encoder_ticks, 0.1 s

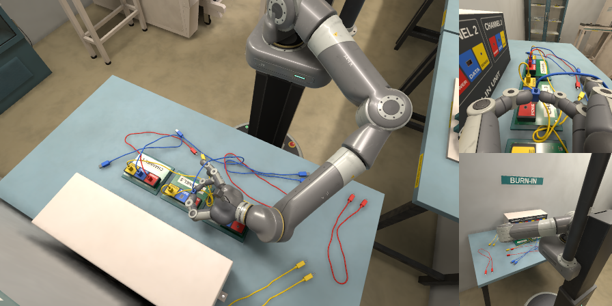R joints -64 101 -67 88 -139 -70 34, 576 -75 90, -5 -94 -34, -100 5 1, 10, tips 0 -17 158, 30 94 177, 0 16 161, -30 93 177. Torso joints 902. Base. Camera 778 136 839, -44 -20 -87, -43 90 1
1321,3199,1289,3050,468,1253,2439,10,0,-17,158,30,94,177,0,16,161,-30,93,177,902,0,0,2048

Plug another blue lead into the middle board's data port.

1325,3201,1288,3049,467,1256,2436,0,0,-8,153,30,94,177,0,0,152,-30,93,177,902,0,0,2048
